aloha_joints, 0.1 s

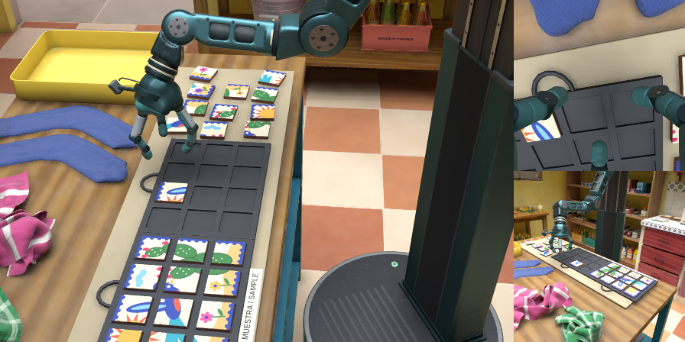R joints 23 23 74 30 -70 130, 540 -135 70, 0 1 -100, -91 -41 0, 71, tips 0 -44 153, 38 22 152, -38 22 153. Torso joints 811. Base. Camera 680 946 879, -22 -74 -64, -95 32 -3
[0.396, 0.398, 1.293, 0.528, -1.218, 2.263, 0.48, 0.000, -0.044, 0.153, 0.038, 0.022, 0.152, -0.038, 0.022, 0.153, 0.811, 0.000, 0.000, 0.000]

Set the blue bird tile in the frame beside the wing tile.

[0.470, 0.384, 1.313, 0.419, -1.120, 2.467, 0.48, 0.000, -0.044, 0.153, 0.038, 0.022, 0.152, -0.038, 0.022, 0.153, 0.811, 0.000, 0.000, 0.000]
